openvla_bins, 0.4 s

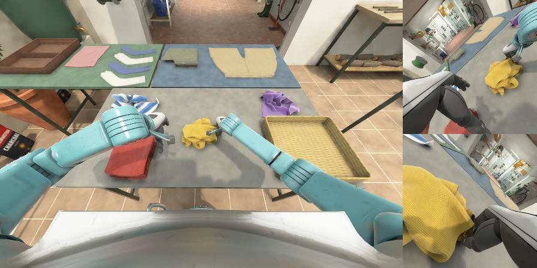R 98 -12 741, 0 56 83, -2 -83 56, 0, tips 15 36 125, 21 50 125, 5 49 126. L -140 6 496, 0 56 83, 0 83 -56, 96, tips 15 12 123, 21 -106 124, 4 -106 125. Base. Head 0 56. Camera 1432, 0 -56 -83

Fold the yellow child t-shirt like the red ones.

134 105 94 128 128 128 0 128 129 127 128 127 128 128 128 128 128 128 128 128 128 128 255 128 128 128 128 128 128 128 128 128 128 128 128 128 128
